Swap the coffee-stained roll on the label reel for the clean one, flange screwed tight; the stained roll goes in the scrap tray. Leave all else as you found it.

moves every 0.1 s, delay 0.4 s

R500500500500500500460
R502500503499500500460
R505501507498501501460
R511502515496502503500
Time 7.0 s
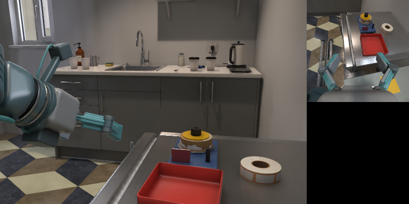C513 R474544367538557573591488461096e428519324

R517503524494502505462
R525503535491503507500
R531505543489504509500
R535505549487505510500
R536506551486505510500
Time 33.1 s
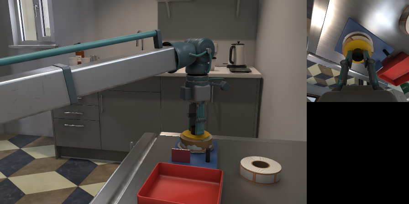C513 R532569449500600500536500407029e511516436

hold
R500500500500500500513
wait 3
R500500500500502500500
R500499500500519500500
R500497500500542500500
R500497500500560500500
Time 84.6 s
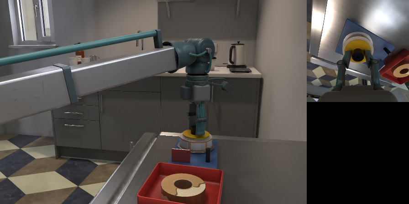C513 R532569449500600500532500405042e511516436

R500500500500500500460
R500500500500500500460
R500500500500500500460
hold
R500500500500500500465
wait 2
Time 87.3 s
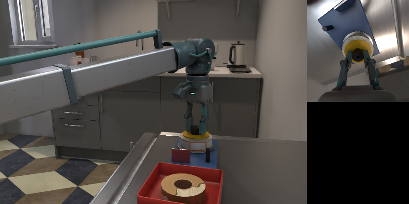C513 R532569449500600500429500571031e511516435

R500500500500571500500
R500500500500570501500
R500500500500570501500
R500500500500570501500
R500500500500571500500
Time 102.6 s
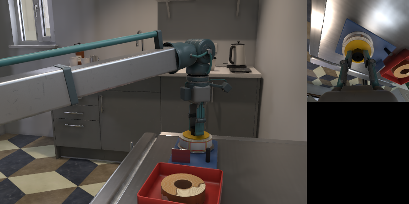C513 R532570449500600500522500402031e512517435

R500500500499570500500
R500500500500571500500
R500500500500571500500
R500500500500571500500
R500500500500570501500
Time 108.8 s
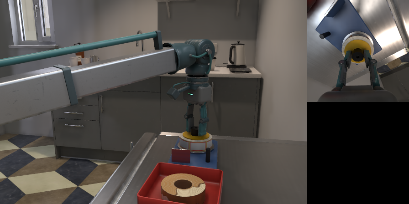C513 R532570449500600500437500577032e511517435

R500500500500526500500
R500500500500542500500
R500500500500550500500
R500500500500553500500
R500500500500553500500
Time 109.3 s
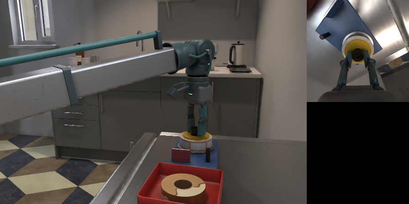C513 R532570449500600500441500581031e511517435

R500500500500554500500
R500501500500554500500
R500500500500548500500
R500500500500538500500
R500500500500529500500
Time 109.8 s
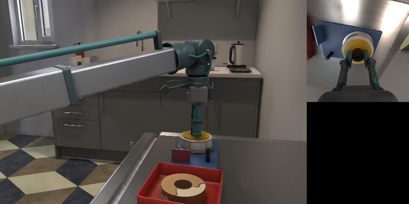C513 R532570449500600500511500599031e511517435

R500500500500525500500
R500500500500523500500
R500500500500523500500
R500500500500523500500
R500500500500523500500
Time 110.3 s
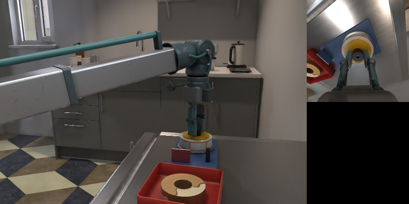C513 R532570449500600500566500575031e511517435

R500500500500520500500
R500500500500516500500
R500500500500512500500
R500500500500509500500
R500500500500508500500
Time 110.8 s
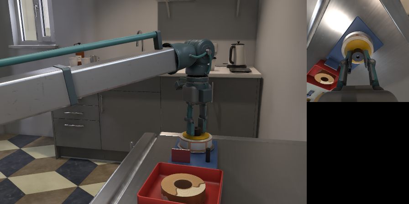C513 R532570449500600500587500549031e511517435

R500500500500508500500
R500500500500509500500
R500500500500509500500
R500500500500508500500
R500500500500508500500
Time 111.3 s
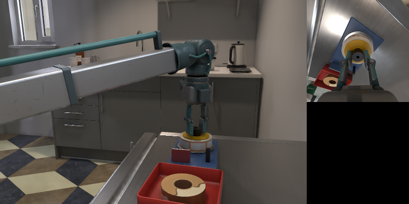C513 R532570449500600500594500535030e511517435

R500500500500508500500
R500500500500508500500
R500500500500510500500
R500500500500516500500
R500500500500498500500
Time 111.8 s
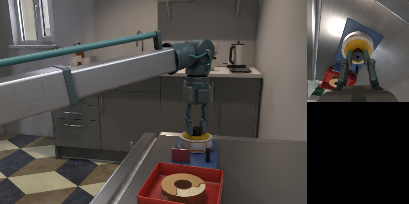C513 R532570449500600500597500523029e511517435

hold
hold
hold
hold
R500500499500506500500
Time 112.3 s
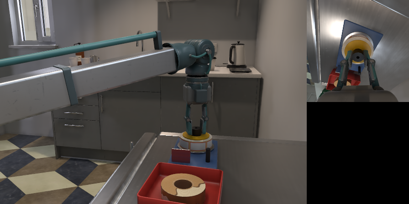C513 R532570449500600500599500516029e511517436

R500500499500512500500
R500500499500513500500
hold
hold
hold
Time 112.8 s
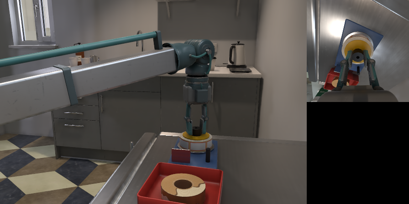C513 R532570449500600500599500517029e511517436

hold
R500500500500504500523
hold
hold
hold
hold
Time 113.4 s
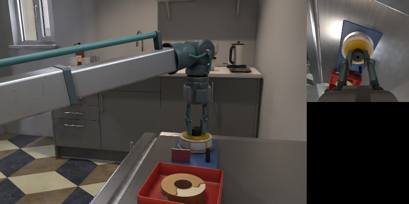C513 R532570449500600500599500511029e511517435

hold
R500497500
R500491500
R500480500500500499500
R501466501501500497500
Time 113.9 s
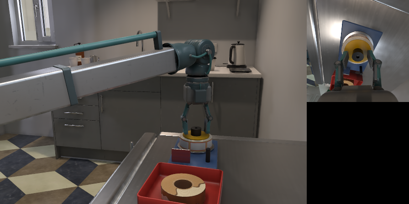C513 R532570449500600500600500507052e511517435

R504458503504500493540
R507457504508500487540
R509461505511500483540
R510467506512500480540
R510470506512500480500
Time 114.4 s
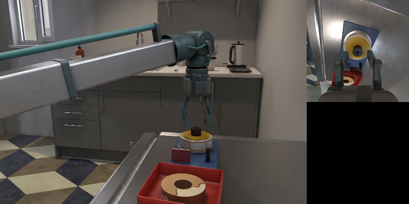C513 R532562449502600500600498507052e511512435

R510472506512500479500
R510473506512500480500
R509475506511500482500
R508480505509500485500
R506486503507500489500
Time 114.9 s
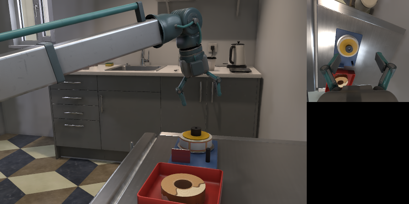C513 R536547451527595516596472505096e501500430

R503491502504500493500
hold
hold
R500500500
hold
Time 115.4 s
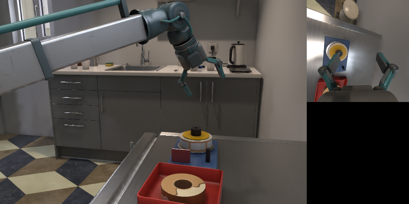C513 R539538453548583529587450499096e492497424

hold
hold
hold
hold
hold
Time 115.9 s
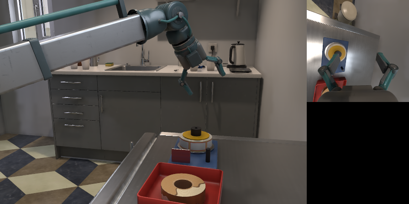C513 R539537454549582529586449499096e491497424

hold
hold
hold
hold
hold
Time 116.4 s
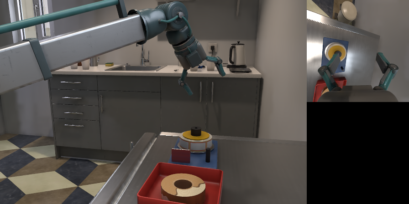C513 R539537454549582529586449499096e491497424

done
